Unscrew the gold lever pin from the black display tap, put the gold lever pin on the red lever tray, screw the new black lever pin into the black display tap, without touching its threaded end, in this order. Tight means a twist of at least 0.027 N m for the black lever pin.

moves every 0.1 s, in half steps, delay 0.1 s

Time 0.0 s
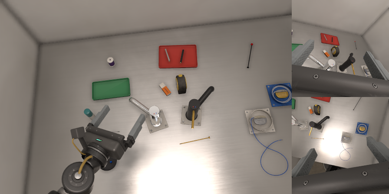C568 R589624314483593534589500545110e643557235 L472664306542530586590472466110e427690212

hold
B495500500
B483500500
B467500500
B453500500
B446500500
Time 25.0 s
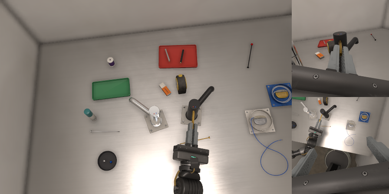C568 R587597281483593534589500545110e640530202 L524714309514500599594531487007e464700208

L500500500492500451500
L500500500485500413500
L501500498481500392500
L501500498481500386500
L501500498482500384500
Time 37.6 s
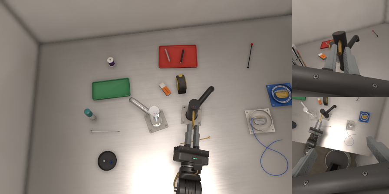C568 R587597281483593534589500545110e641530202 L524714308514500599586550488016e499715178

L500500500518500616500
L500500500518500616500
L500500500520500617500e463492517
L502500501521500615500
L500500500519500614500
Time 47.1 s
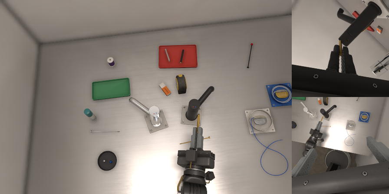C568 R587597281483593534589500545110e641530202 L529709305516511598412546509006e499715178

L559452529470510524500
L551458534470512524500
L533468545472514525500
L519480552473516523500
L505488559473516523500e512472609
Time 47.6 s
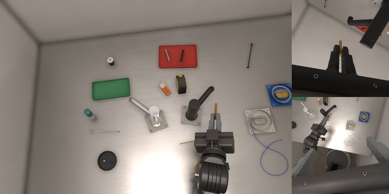C568 R587597281483593534589500545110e640530202 L542698313520538591405529509006e508714199

L499490563471516522500
L498492562471518522500
L500492561473518523500
L504492558472520525500
L500490556472518525500
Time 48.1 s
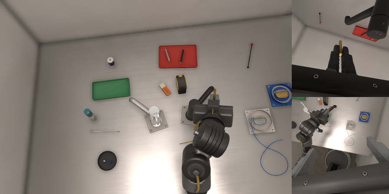C568 R586597281483593534589500545110e640530202 L541696328522561576402514517006e523705225

L496490555473518523500
L495490552476514520500
L496492540482512516500
L498492525489508511500
L500496511493504506500
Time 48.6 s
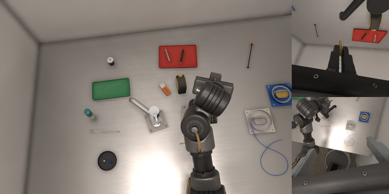C568 R586597281483593534589500545110e641530202 L541694342519579558404502529006e528689247

hold
hold
L498500499
hold
hold
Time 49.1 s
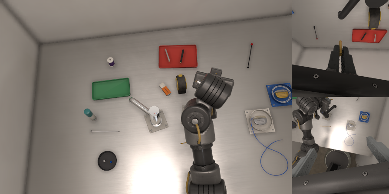C568 R587597281483593534589500545110e641530202 L541694343518582555405500531006e528687249

B501500500
B508500501
B521500503
B535500505
B548500507
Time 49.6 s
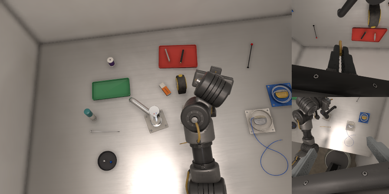C568 R587596283483592534589500545110e641530206 L540693345518581556405500530006e528687253

B557500509
B561501509
B561501510
B556500508
B548500506
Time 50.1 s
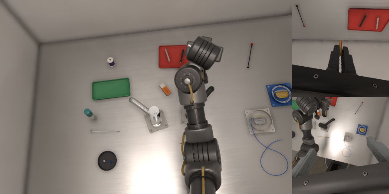C568 R584597315482593533588500548110e641530237 L536694374516582555404500527006e526687280

L502496496502500501500 B535500506
L500496496 B521500504
hold
hold
hold
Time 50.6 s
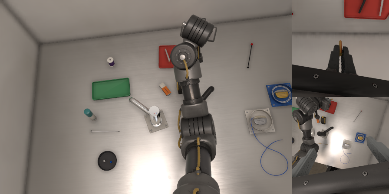C568 R583598331481593532587500550110e640530254 L533695390515582556403500526006e525687295

hold
hold
hold
hold
hold
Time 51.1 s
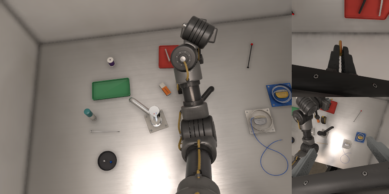C568 R583597330481593533587500549110e640530253 L533694389515582556403500526006e525687294

hold
L498502504496500500500
L496512516490500502500
L491528527484500506500
L489546530480500507500
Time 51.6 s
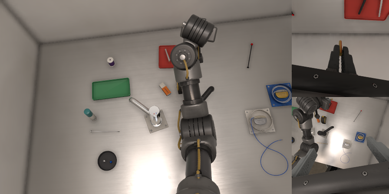C568 R583597329481593533587500549110e640530253 L533694390515583554403500526006e524685296

L489568526482500506500
L492586518486500503500
L495598513490500502500
L495594511493500501500
L497574507495500502500
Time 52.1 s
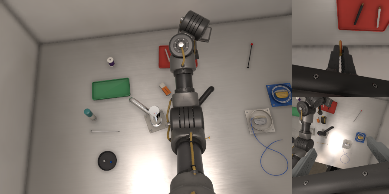C568 R583597329481593533587500549110e640530253 L531712396511590541403500526006e515681301

L498548504
L500522500
hold
hold
hold
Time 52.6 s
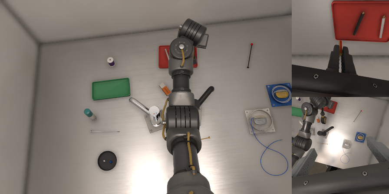C568 R583597329481593533587500549110e640530253 L530723397510591539403500526006e512681301

hold
L500512500500500500507
L502526501
L501534498
L501530498
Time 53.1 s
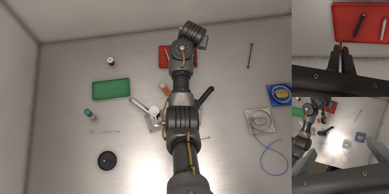C568 R583597329481593533587500549110e640530253 L531726397510591539403500526007e512681301

L501526498
L500520496
L496520483500500500507
L491522470
L490526467
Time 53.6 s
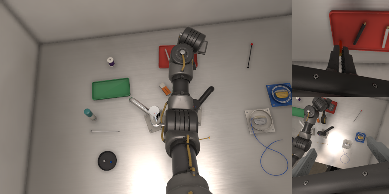C568 R583597329481593533587500549110e640530253 L530732395510591540403500526007e511683299

L490532472500500500507
L493532480
L495532485
L497530488
L498528490498500499510
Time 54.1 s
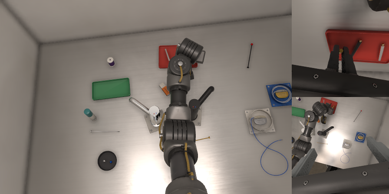C568 R583597329481593533587500549110e640530253 L529739389511591540403500526008e509690293

L499518493498500499507
hold
L500500500
hold
hold
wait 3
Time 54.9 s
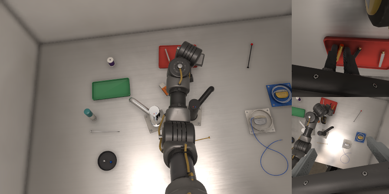C568 R583597329481593533587500549110e640530253 L528742388511591539403500526015e509691292

L500492500
L498482504
L492476514497498501500
L482474527495496502507
L473482538492496503500
L469488543492496503500
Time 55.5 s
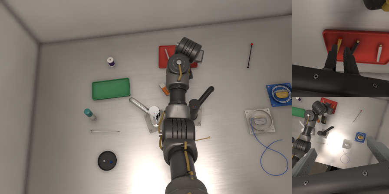C568 R583597329481593533587500549110e640530253 L527738391510592538403500525015e509688295

L473496538493496501500
L480498526
L488500512497498501500
hold
hold
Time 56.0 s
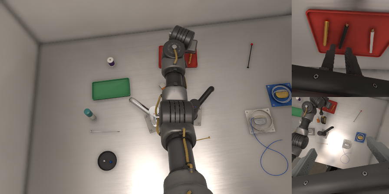C568 R583597329481593533587500549110e640530253 L521737398508594534403500522022e508677305

hold
hold
L503512503
L502522505
L501524503
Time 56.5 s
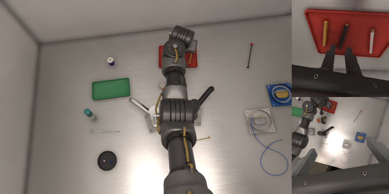C568 R583597329481593533587500549110e640530253 L521738399508594533402500522022e508676305

L500520500
L500516500
L500510500
hold
L500502500
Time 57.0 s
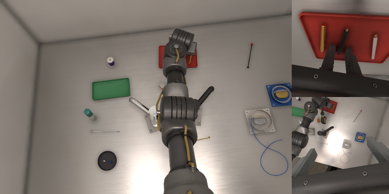C568 R583597329481593533587500549110e640530253 L521743399508594533402500522022e508674307

hold
L500500500500500500478
hold
hold
hold
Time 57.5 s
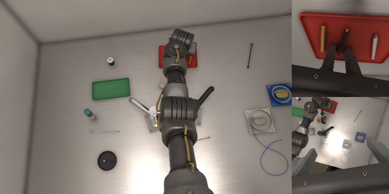C568 R583597329481593533587500549110e640530253 L521743399508594533402500522014e508674306

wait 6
L500502500
hold
hold
hold
L498494499
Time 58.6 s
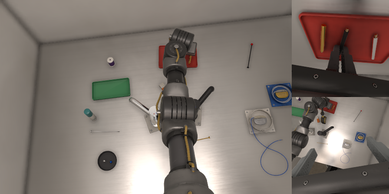C568 R583597329481593533587500549110e640530253 L521743399508594533402500522007e509674307

L498484499
L499464502
L499446502502500501500
L489422506507506503500
L475406509514512504500
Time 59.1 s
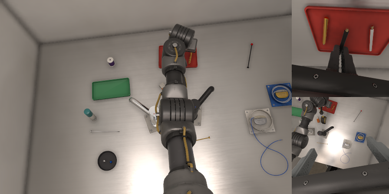C568 R583597329481593533587500549110e640530253 L521735399507594534403499522007e508675305

L460398518520520504500
L451400523525526506500
L446398525529528508500
L447404523529528508500
L457418519524524506500
